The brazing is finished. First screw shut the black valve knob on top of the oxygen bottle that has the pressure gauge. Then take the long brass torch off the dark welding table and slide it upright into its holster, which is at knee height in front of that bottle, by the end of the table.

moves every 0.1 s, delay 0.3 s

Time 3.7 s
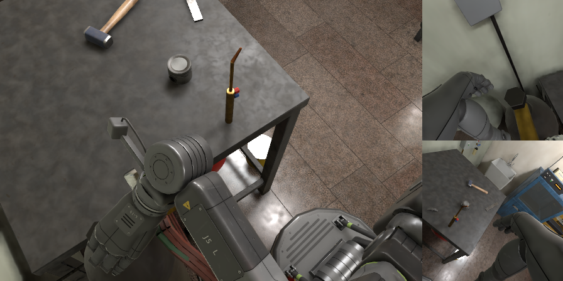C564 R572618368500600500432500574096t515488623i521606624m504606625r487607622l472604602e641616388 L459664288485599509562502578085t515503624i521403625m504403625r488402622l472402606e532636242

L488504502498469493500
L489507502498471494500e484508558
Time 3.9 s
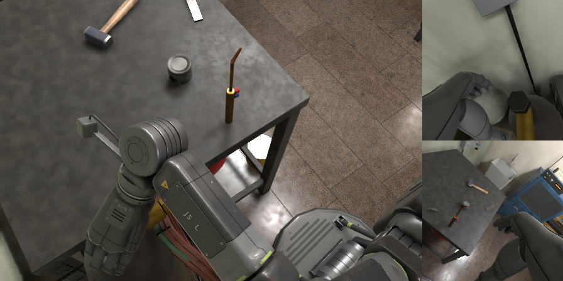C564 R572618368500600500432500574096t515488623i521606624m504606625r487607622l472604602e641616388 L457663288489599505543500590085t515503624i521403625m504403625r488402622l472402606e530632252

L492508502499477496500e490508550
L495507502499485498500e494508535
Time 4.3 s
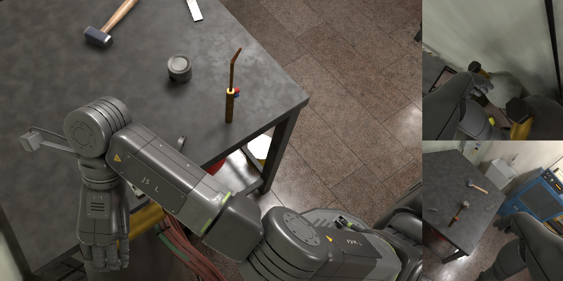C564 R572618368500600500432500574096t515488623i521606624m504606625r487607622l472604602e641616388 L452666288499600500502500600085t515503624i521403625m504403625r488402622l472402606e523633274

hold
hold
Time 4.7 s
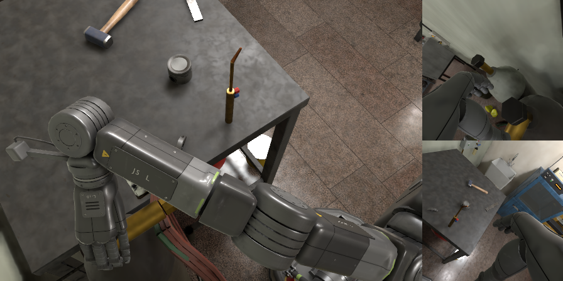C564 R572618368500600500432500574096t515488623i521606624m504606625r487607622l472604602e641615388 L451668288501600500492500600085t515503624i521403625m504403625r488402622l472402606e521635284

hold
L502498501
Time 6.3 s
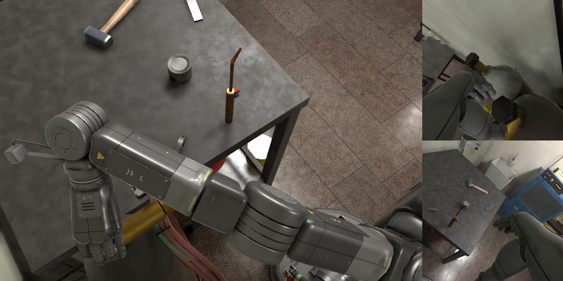C564 R572618368500600500432500574096t515488623i521606624m504606625r487607622l472604602e641616388 L447675290501600500492500600054t515489625i521421625m504419625r488418622l472412609e518639286

L502501502t501483496i500509498m500504498
Lt501474493i499517497m500510498
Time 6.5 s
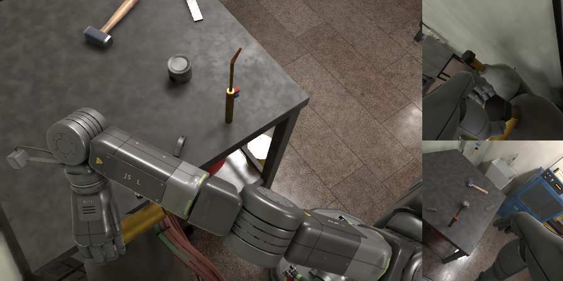C564 R572618368500600500432500574096t515488623i521606624m504606625r487607622l472604602e641615388 L446679289500600499490501600045t515484625i521425626m504424626r488426622l473420609e517640285

Lt502473493i499518497m500511498
Lt502472492i499520496m500513497r500501500l500502500
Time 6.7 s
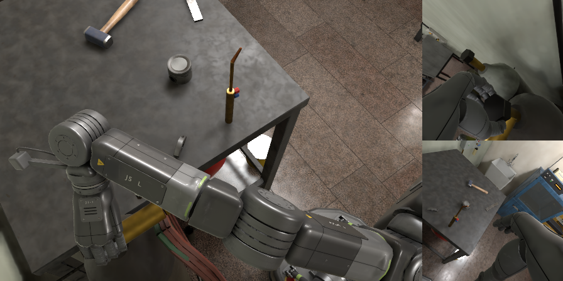C564 R572618368500600500432500574096t515488623i521606624m504606625r487607622l472604602e641616388 L447679289500600500491500600045t516483625i521423625m504422626r488432622l472426609e517640285

L502500501r500502500
Lt502471492
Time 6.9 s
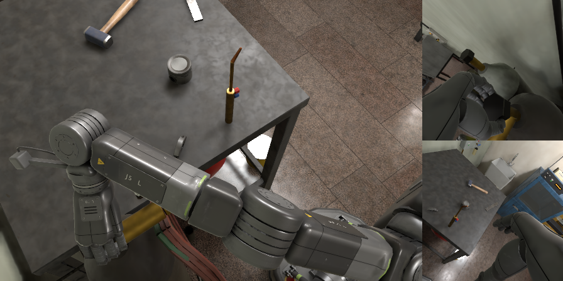C564 R572618368500600500432500574096t515488623i521606624m504606625r487607622l472604602e641616388 L447680290500600500491500600043t516481624i521423625m504423625r488430622l472427609e517640285

hold
L502500501500502500500
L502500501500510499500
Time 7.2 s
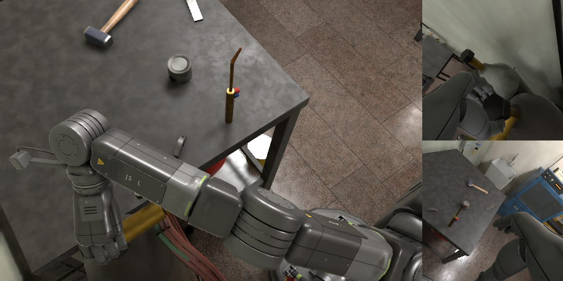C564 R572618368500600500432500574096t515488623i521606624m504606625r487607622l472604602e641616388 L447680289500600500491500600043t516481624i521424625m504423625r488431622l472429609e517640285

L502500501500519499500
L501500501500529500500
L501500500501537500500t498472492e513486457
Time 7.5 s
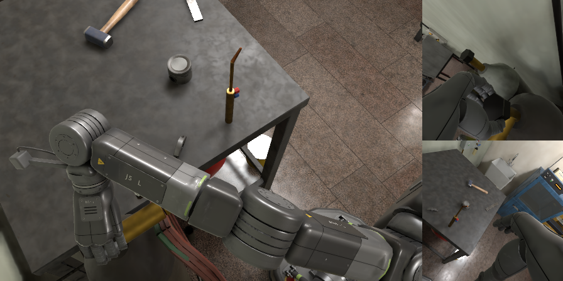C564 R572618368500600500432500574096t515488623i521606624m504606625r487607622l472604602e641616388 L447680289500600499492501600043t516481624i521424625m504423625r488431622l472429609e517639285

L501500500501541500500e511493450
L501500501500542500500t496471492
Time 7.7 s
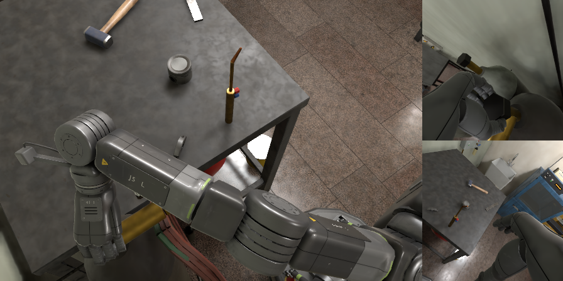C564 R572618368500600500432500574096t515488623i521606624m504606625r487607622l472604602e641616388 L447680289500600499503501600042t518481624i520423625m503424625r488431622l472429609e519637281

L501500501500542500500
L501500502500542500500
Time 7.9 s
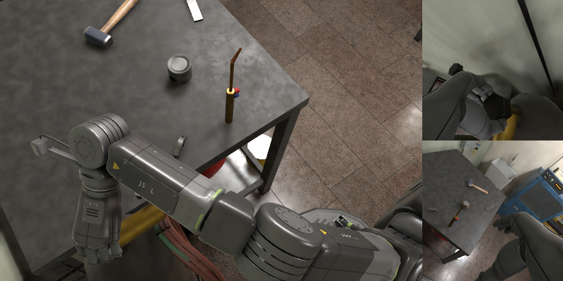C564 R573618368500600500432500574096t515488623i521606624m504606625r487607622l472604602e641616388 L447680289500600499526501596042t519481624i520423625m503425625r488431622l472429609e522634274

L501500502500542500500
L501500502500542500500t495471492i501520496
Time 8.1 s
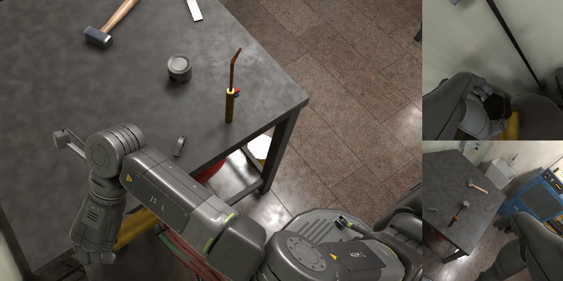C564 R572618368500600500432500574096t515488623i521606624m504606625r487607622l472604602e641616388 L447680289500600500553500585042t519481624i520424625m503425625r488431622l472429609e524633264

L501500502500542500500
L501500502500542500500
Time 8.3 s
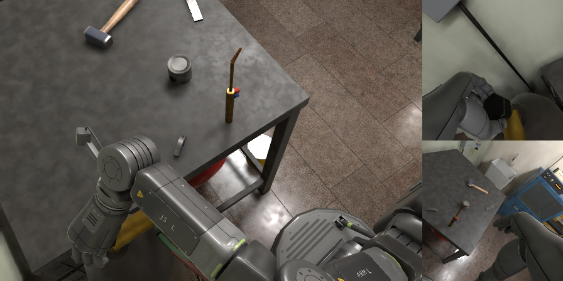C564 R572618368500600500432500574096t515488623i521606624m504606625r487607622l472604602e641616388 L447680289500600500574500567042t518481624i520424625m503425625r488431622l472429609e526634255

L501500502500542500500
L501500502500542500500
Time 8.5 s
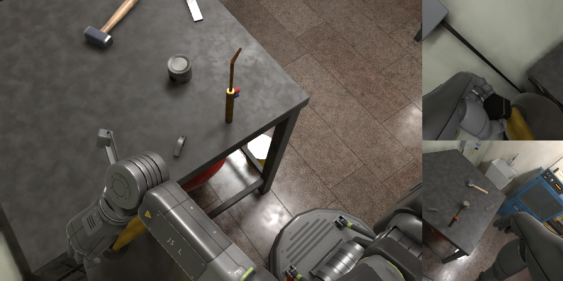C564 R572618368500600500432500574096t515488623i521606624m504606625r487607622l472604602e641616388 L447680289500600500590500543042t518481624i520424625m503425625r488431622l472429609e527638246

L502500502500542499500
L502500501500542499500
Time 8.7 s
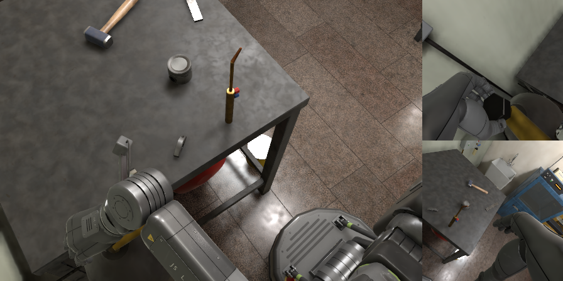C564 R572618368500600500432500574096t515488623i521606624m504606625r487607622l472604602e641616388 L447680289500600500599500517042t517481624i521424625m503424625r488431622l472429609e528643239

L501500501500542500500t496472492m502512497
L502500501500542500500
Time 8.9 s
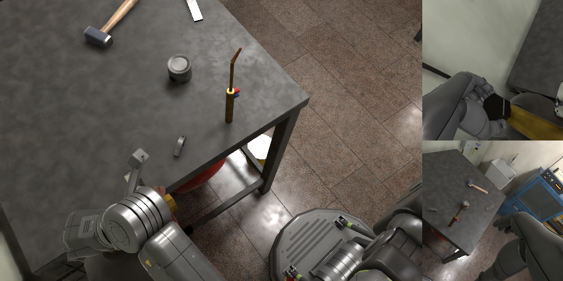C564 R572618368500600500432500574096t515488623i521606624m504606625r487607622l472604602e641616388 L447680289500600500599500488042t516481624i521424625m503424625r488431622l472429609e527650234

L502500501500542500500
L501500501500541499500
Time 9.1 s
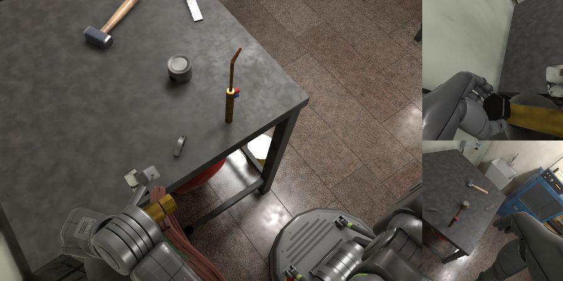C564 R572618368500600500432500574096t515488623i521606624m504606625r487607622l472604602e641616388 L447679289500600500592500461042t516481624i521424625m503424625r488431622l472429609e526655232

L501500501500538500500
L502500502500533500500
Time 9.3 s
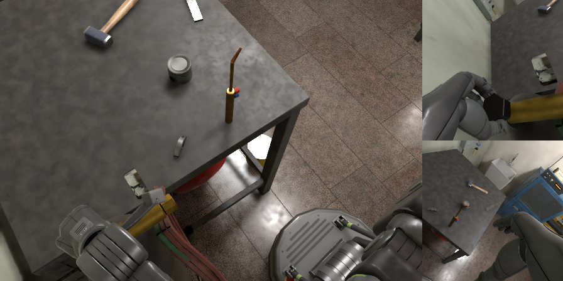C564 R572618368500600500432500574096t515488623i521606624m504606625r487607622l472604602e642616388 L447679289500600500577500436042t515481624i521424625m504424625r488431622l472429609e524659232

L502500501500527500500
L501500501499522500500t499471492
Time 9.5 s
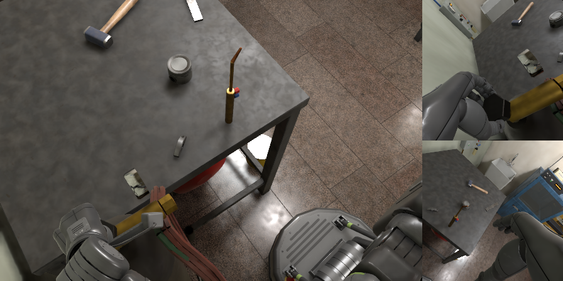C564 R572618368500600500432500574096t515488623i521606624m504606625r487607622l472604602e642616388 L447680289500600500556500417043t514482624i521424625m505424625r488431622l472429609e522659235

L501500501499518500500
L502500501499515500500
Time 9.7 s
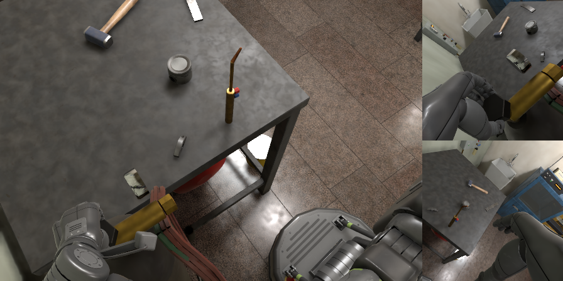C564 R572618368500600500432500574096t515488623i521606624m504606625r487607622l472604602e642616388 L447679289500600501536501407043t514482624i521425625m505424626r488431622l472429609e520657239

L502500501499513500500
L502500501499512500500
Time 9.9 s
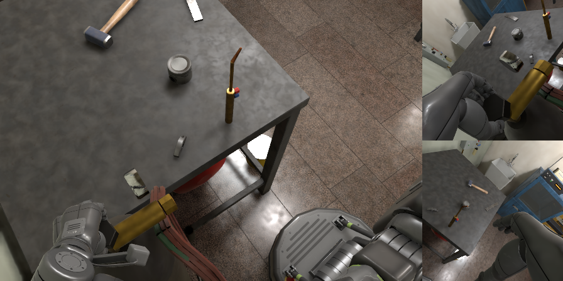C564 R572618368500600500432500574096t515488623i521606624m504606625r487607622l472604602e641616388 L447679289500600501521501402043t514482624i521425625m505424625r488431622l472429609e518656243

L502500501499513500500
L502500501499513500500t497470492m500510497
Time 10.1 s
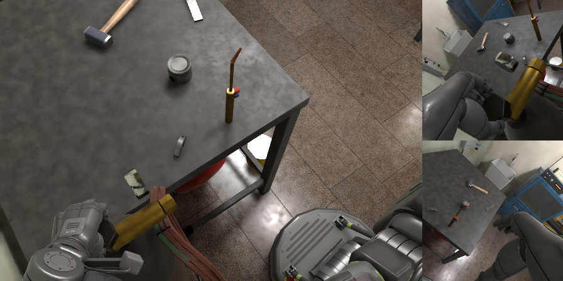C564 R572618368500600500432500574096t515488623i521606624m504606625r487607622l472604602e641616388 L447679289500600500511500401043t514482624i521425625m505424625r488431622l472429609e516655247

L503500501499513500500
L503500501500512499500
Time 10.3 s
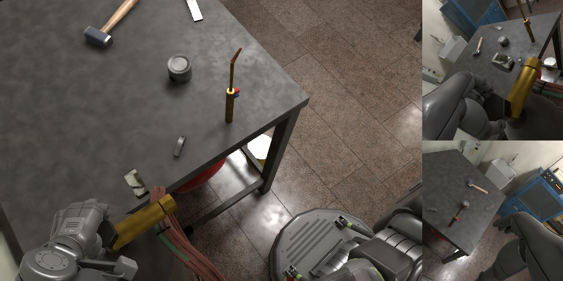C564 R572618368500600500432500574096t515488623i521606624m504606625r487607622l472604602e641616388 L446679289500600500503500400042t516482624i521425625m505425625r488431622l472429609e515655250

L503500501500509499500t491470492
L504500501499505500500
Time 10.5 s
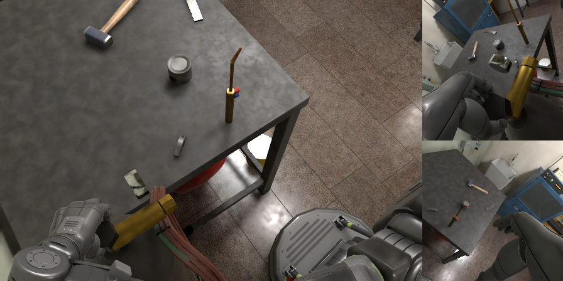C564 R572618368500600500432500574096t515488623i521606624m504606625r487607622l472604602e641616388 L446679290500600500495500400042t519482624i520424625m504426625r488431622l472429609e513654255

Lt487470491m501507498
hold
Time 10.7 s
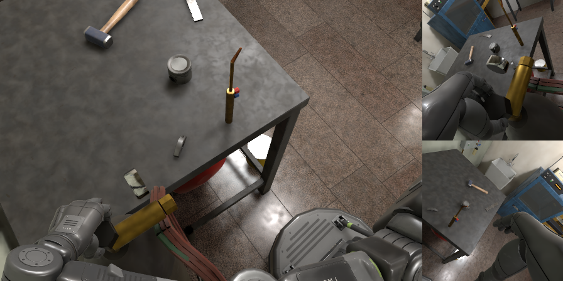C564 R572618368500600500432500574096t515488623i521606624m504606625r487607622l472604602e641616388 L446679290500600500488500401042t521482624i519424625m504426625r488431622l472429609e512655260

L504500500t489471492
L504500500500498500500t495487498i501509499m500503500
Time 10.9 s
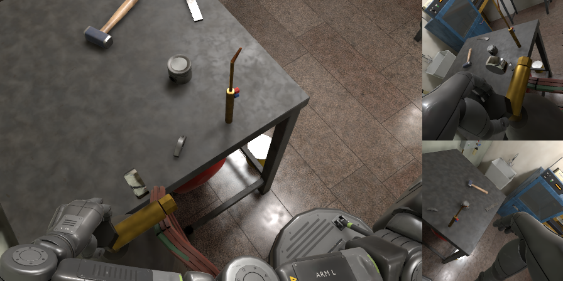C564 R572618368500600500432500574096t515488623i521606624m504606625r487607622l472604602e641616388 L446679290500600500485500401042t522482624i519424625m504427625r488431622l472429609e511655262

L504500500500492500500t500501500i500500501m499500500
L504500500500489500500i500499500m500499500r500499500l500499500
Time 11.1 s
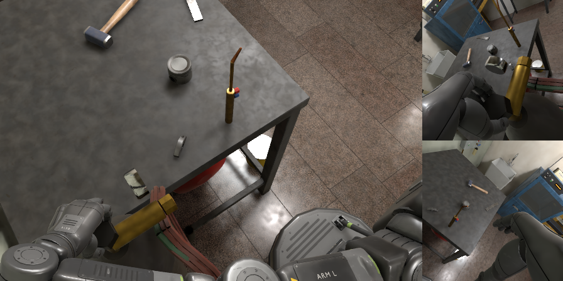C564 R572618368500600500432500574096t515488623i521606624m504606625r487607622l472604602e641616388 L446679290500600500485500401042t522482624i519424625m504427625r488431622l472429609e511655262

L504500500499488500500t501501500i500498500m500499500r500498500l500498500
L503500501500491500500t501501500i500498500m501498500r500497500l500497500
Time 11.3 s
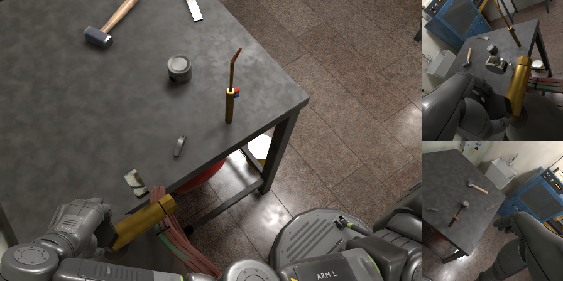C564 R572618368500600500432500574096t515488623i521606624m504606625r487607622l472604602e641616388 L446679290500600500487500401042t522482624i519424625m504427625r488431622l472429609e511655260

L502499501t501502500i500497500m500497500r500496500l500496500
L504495501t497509500i501492500m500491500r500488500l500486500
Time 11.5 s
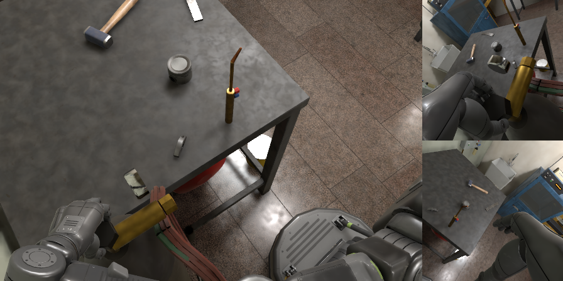C564 R572618368500600500432500574096t515488623i521606624m504606625r487607622l472604602e641616388 L446680290500600500495500400045t521484624i519423626m503425625r488431622l472429609e513655254

L508488502501499500500t495513500i501487500m500487500r500486501l501485500
L519480504504497499500t495511500m500488500r500485500l501487498
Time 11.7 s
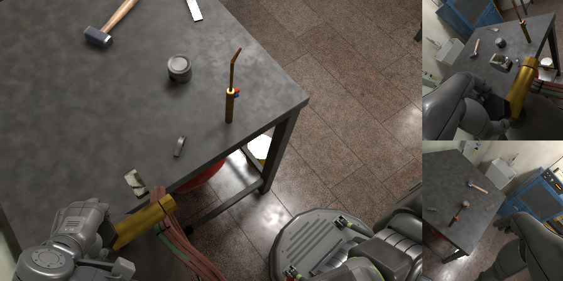C564 R572618368500600500432500574096t515488623i521606624m504606625r487607622l472604602e641616388 L447680290500600500502500400047t522485624i519422626m504424625r488429622l472427609e515655251

L533473506508494499500t496506500r500489499
L545473508513491499500r500493499l500496499
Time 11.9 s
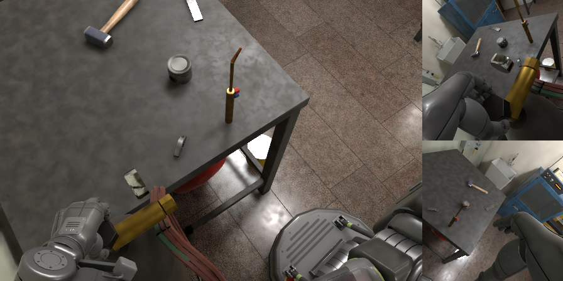C564 R572618368500600500432500574096t515488623i521606624m504606625r487607622l472604602e641616388 L447679290500600500503500400053t522488625i519418626m504420625r488425622l472421610e515655250

L551477511516489498500l499497499
L554483516518488497500i501500500
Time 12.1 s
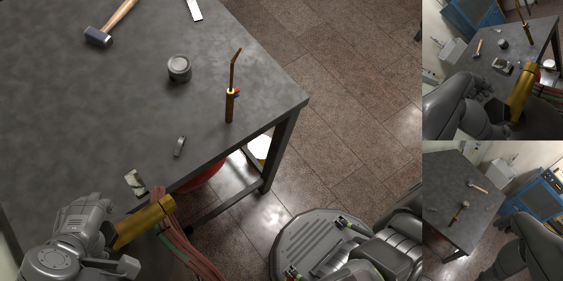C564 R572618368500600500432500574096t515488623i521606624m504606625r487607622l472604602e641616388 L450676291500600502504502400071t518497625i520409626m504411626r488414622l473411609e517654247

L555487521519488496500
R500500502 L552492525520487496500
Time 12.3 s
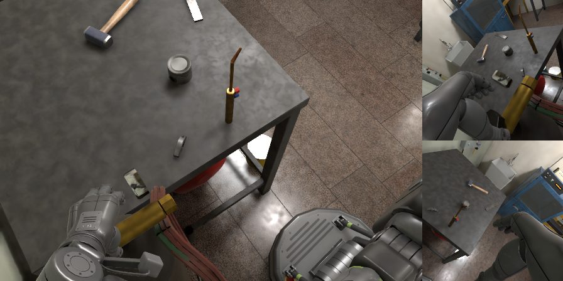C564 R572618368500600500432500574096t515488623i521606624m504606625r487607622l472604602e641616388 L458670292500599510510510401075t516499625i520408626m504409625r487409621l473408608e521659237

L550496529520486495500
L547503533521486493500
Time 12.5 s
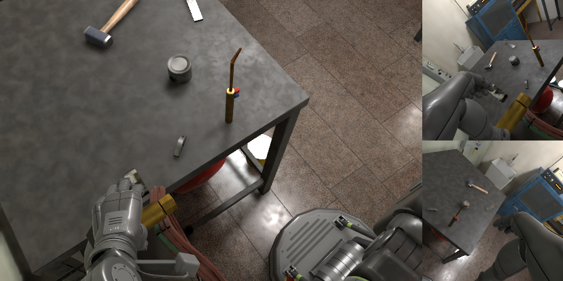C564 R573618368500600500432500574096t515488623i521606624m504606625r487607622l472604602e641616388 L469667296500597523519522404076t516499625i520408626m504409625r487408621l472407608e523670229

L543510537521486492500
L535518541520486490500
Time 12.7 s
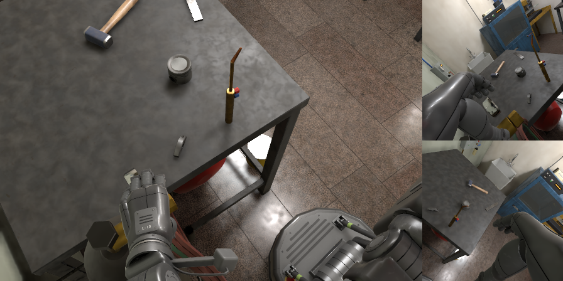C564 R573618367500600500432500574096t515488623i521606624m504606625r487607622l472604602e641616388 L479665301499593536528535411075t516499625i521408626m504409625r487408621l472406607e521686228

L526524543519487489500
L516530545517488488500
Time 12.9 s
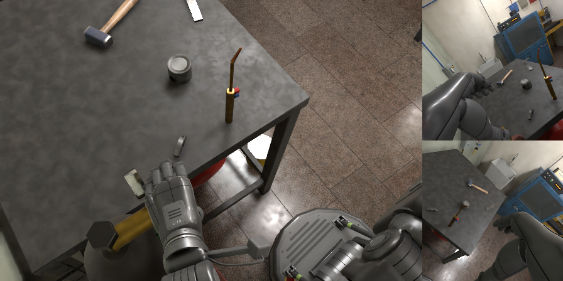C564 R572618368500600500432500574096t515488623i521606624m504606625r487607622l472604602e641616388 L488665308498587549538546420075t516499625i521408626m504409625r487408621l472406607e520700231

L506534545514489488500
L499538544511490487500
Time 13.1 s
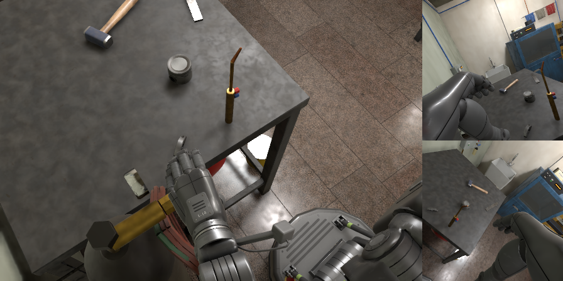C564 R572618368500600500432500574096t515488623i521606624m504606625r487607622l472604602e641616388 L495668316497579561549555432075t516499625i521408626m504409625r487408621l472406607e521711235

L495540542509492487500
L492542540507492487500
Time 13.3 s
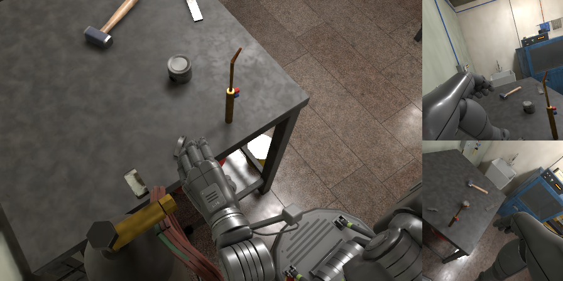C564 R573618368500600500432500574096t515488623i521606624m504606625r487607622l472604602e641616388 L499674326497571571559558444075t516499625i521408626m504409625r487408621l472406607e523721238

L491543538506491486500
L493545536505490485500
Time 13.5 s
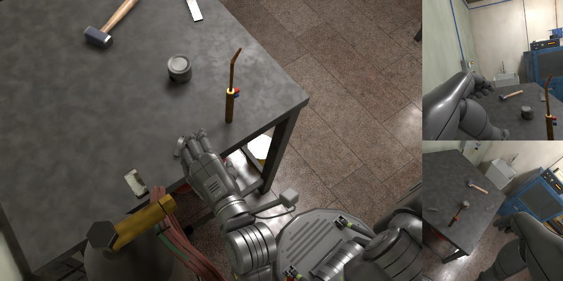C564 R572618368500600500432500574096t515488623i521606624m504606625r487607622l472604602e641616388 L498681335498565576567557453075t516499625i521408626m504409625r487408621l472406607e525727240

L496546535505489485500
L503547534505487484500
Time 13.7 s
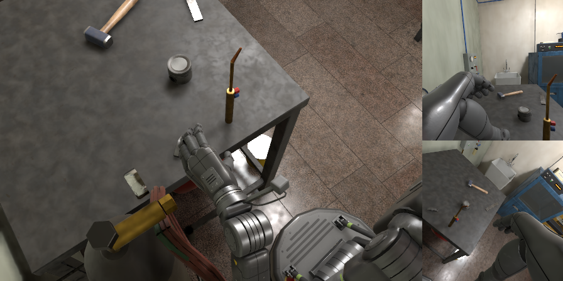C564 R572618368500600500432500574096t515488623i521606624m504606625r487607622l472604602e641616388 L497689343500561579575553460075t516499625i521408626m504409625r487408621l472406607e527732243

L511547533506485483500
L521545530506483484500
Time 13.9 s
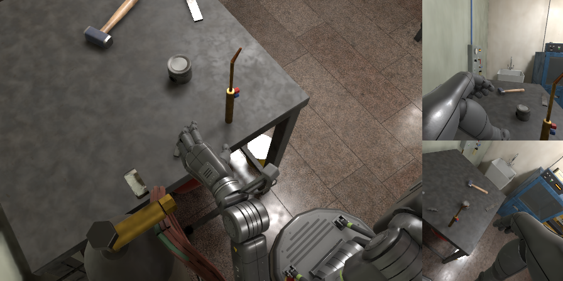C564 R572618368500600500432500574096t515488623i521606624m504606625r487607622l472604602e641616388 L495699350501557582582546467075t516499625i521408626m504409625r487408621l472406607e529739249

L529542527506482485500
L536537525507481486500e569535544
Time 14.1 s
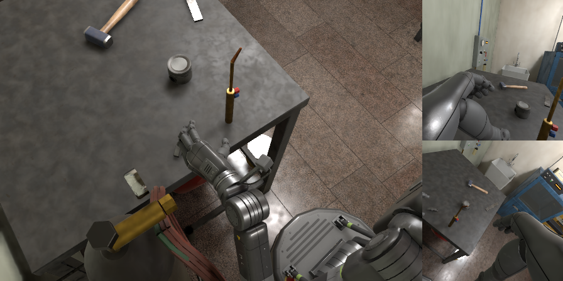C564 R572618368500600500432500574096t515488623i521606624m504606625r487607622l472604602e641616388 L495708357500554584589538476075t516499625i521408626m504409625r487408621l472406607e534747257

L540532524507481487500e561523533
L534523521505485491500e538511520
